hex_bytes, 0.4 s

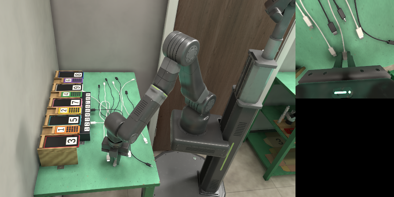R -47 880 680, 1 100 0, 98 -1 -18, 14. Camera 895, 7 61 79, 99 -11 0

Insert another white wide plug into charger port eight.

7F97F97007FE80282BFEF
